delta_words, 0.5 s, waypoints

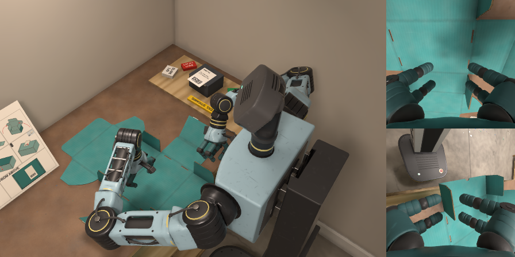R 91 1203 921, -13 83 -54, -64 -49 -60, 26, tips 19 -22 108, 19 21 108, -19 21 108, -19 -22 109. L -173 1206 853, 5 100 6, -60 7 -79, 56, tips 19 36 119, 19 -36 118, -19 -36 118, -19 36 118. Base. Camera 1311, 1 74 67, 100 -2 0

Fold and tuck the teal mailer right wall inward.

R right 23 down 47 near 81 tipnear 8 cw 1 tipright 2 close 17t500506498i500492497m500492497r500509497 L right 32 down 92 away 50 tipnear 3 tipleft 3 close 1t500501500i500499500m500500500r500501500
